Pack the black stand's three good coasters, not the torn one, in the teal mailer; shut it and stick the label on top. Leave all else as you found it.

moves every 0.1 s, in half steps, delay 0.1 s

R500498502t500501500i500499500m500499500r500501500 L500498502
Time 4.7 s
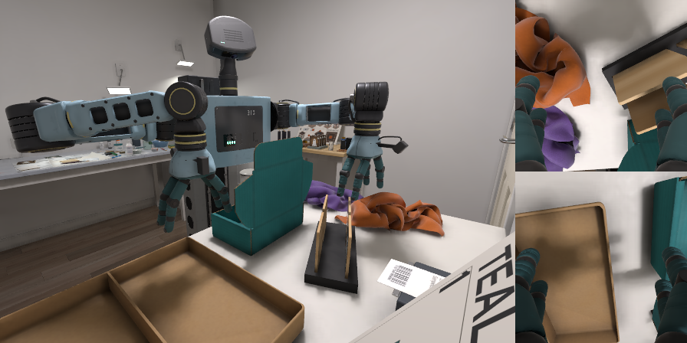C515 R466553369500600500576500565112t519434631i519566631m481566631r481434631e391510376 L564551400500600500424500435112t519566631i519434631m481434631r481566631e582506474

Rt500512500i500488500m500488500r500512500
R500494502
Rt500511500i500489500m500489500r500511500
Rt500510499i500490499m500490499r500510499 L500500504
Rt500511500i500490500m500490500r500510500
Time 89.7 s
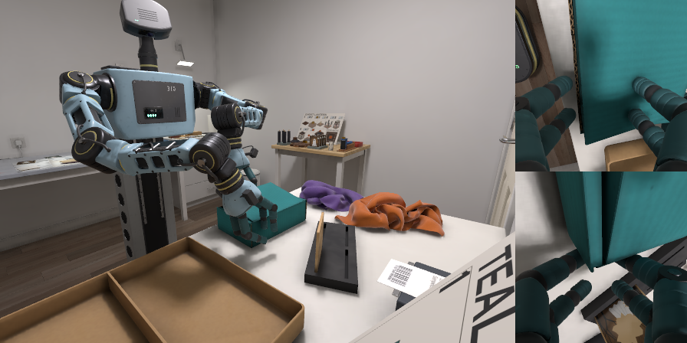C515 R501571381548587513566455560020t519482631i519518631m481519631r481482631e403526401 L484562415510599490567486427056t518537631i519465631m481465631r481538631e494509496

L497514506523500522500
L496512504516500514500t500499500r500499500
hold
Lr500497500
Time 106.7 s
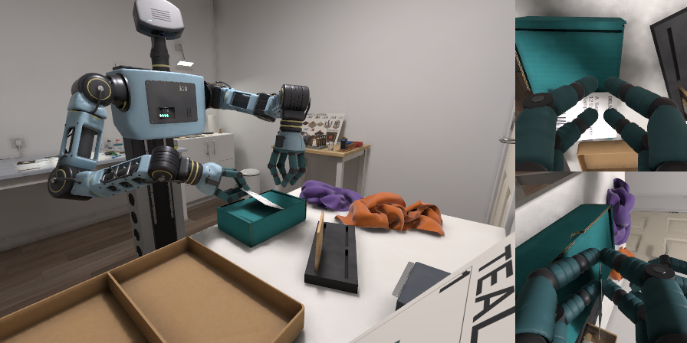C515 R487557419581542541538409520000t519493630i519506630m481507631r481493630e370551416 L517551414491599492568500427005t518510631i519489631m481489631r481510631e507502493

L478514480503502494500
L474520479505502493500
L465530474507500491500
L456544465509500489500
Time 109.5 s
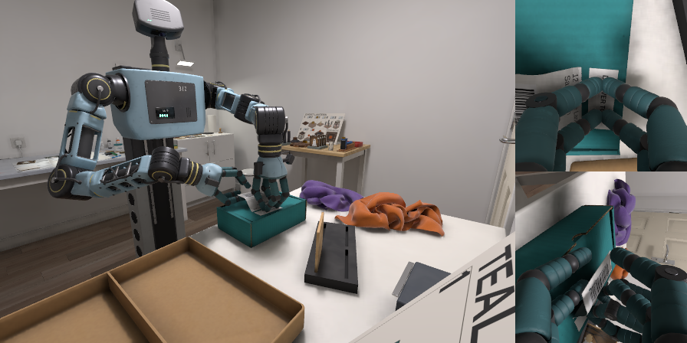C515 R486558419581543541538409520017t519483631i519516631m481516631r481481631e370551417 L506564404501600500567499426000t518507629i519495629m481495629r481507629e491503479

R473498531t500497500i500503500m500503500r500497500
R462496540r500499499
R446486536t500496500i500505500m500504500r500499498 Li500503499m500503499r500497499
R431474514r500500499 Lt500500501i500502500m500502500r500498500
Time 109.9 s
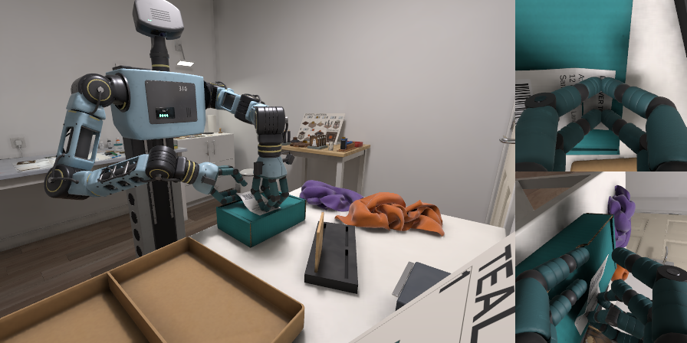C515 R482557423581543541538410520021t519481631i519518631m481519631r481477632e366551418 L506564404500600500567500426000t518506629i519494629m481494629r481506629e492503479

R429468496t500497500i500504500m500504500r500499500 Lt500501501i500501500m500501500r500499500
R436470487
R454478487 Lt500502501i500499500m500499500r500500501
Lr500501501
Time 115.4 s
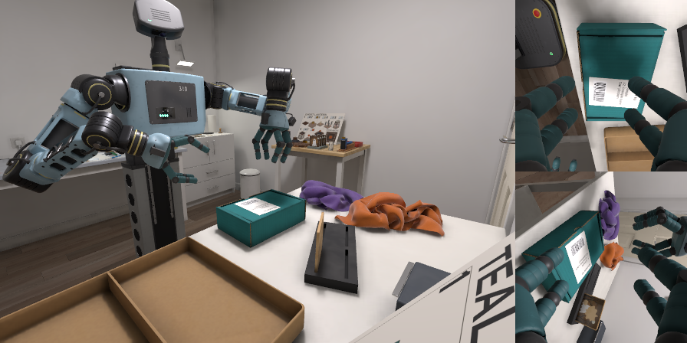C515 R458537411581543541538410520069t519457632i519543632m481543632r481457631e346542413 L508537432488599489567500426049t519533631i519468631m481467631r481533631e517503512

hold
hold
hold
hold
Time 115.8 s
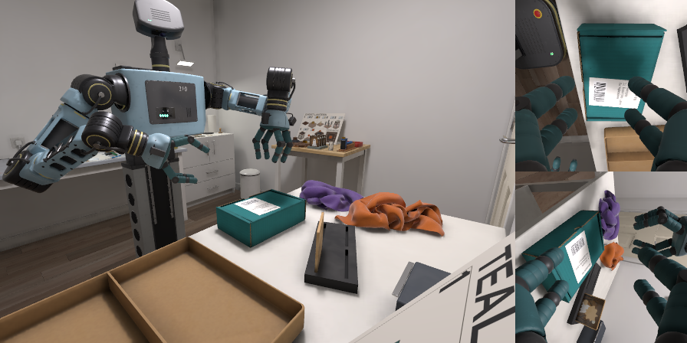C515 R458537411581543541538410520069t519457632i519543632m481543632r481457631e347541413 L508537432488599490567500426049t519533631i519467631m481467631r481533631e517503512

hold
hold
hold
hold
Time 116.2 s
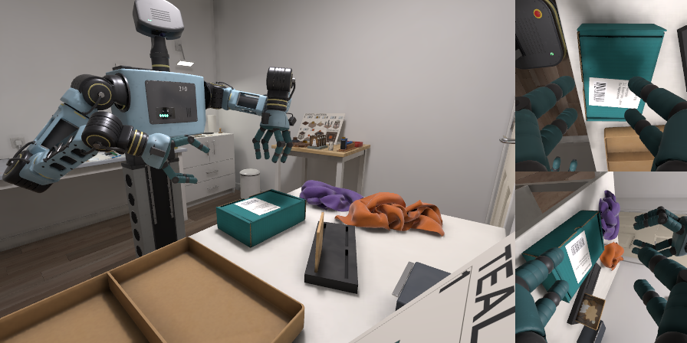C515 R458537411581543541538410520069t519457632i519543632m481543632r481457631e347541413 L508537432488599490567500426049t519533631i519467631m481467631r481533631e517503512

done
